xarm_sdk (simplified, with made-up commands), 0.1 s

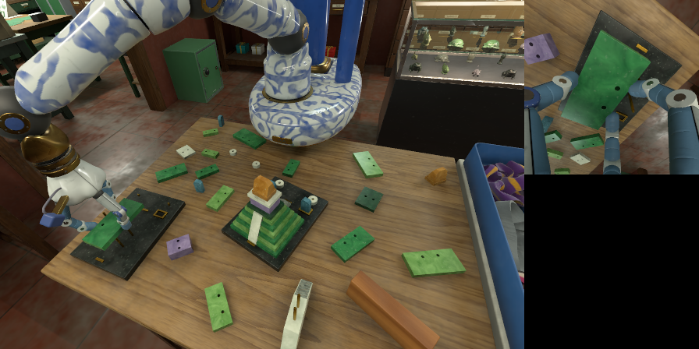R 613 -224 911, -2 0 -100, 1 -100 0, 57, tips 0 -49 147, 25 16 145, -26 16 146. Base. Camera 776 228 1318, -65 -31 -69, -37 93 -7
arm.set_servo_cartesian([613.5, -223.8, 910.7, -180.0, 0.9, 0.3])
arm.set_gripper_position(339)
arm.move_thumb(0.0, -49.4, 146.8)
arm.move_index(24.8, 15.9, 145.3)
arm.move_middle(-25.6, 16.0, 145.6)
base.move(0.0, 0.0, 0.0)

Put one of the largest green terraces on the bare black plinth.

arm.set_servo_cartesian([611.6, -223.8, 908.5, -179.9, 0.9, 0.3])
arm.set_gripper_position(247)
arm.move_thumb(0.0, -30.1, 143.7)
arm.move_index(23.2, 3.7, 142.9)
arm.move_middle(-23.8, 4.3, 143.3)
base.move(0.1, 0.0, 0.0)
